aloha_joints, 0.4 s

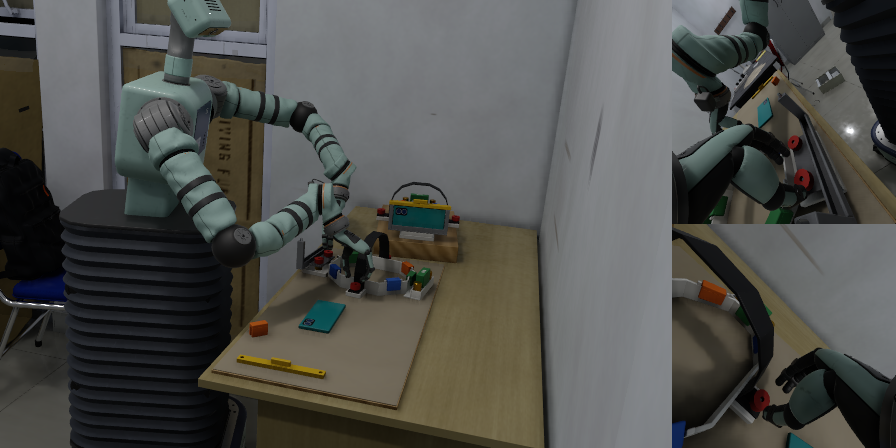R joints 39 33 -41 106 49 -117 114, 513 -169 67, 2 0 -100, 91 -42 2, 27, tips 12 19 105, 18 58 105, 3 58 105. L joints 78 45 -86 97 113 -45 -27, 441 23 79, 0 0 -100, 9 100 0, 39, tips 12 -15 104, 18 -67 105, 3 -66 105. Torso joints 238. Base. Camera 430 -1714 685, 2 95 -30, 100 0 6
[1.356, 0.781, -1.502, 1.688, 1.972, -0.781, -0.478, 0.49, 0.012, -0.015, 0.104, 0.018, -0.067, 0.105, 0.003, -0.066, 0.105, 0.686, 0.582, -0.717, 1.858, 0.848, -2.042, 1.991, 0.34, 0.012, 0.019, 0.105, 0.018, 0.058, 0.105, 0.003, 0.058, 0.105, 0.238, 0.000, 0.000, 0.000]

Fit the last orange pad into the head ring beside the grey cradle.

[1.555, 0.822, -1.575, 1.912, 1.794, -0.704, -0.049, 0.51, 0.012, -0.013, 0.104, 0.018, -0.066, 0.105, 0.003, -0.067, 0.105, 0.613, 0.793, -0.586, 2.082, 0.943, -2.008, 1.875, 0.33, 0.012, 0.020, 0.105, 0.018, 0.058, 0.105, 0.003, 0.059, 0.105, 0.239, 0.000, 0.000, 0.000]
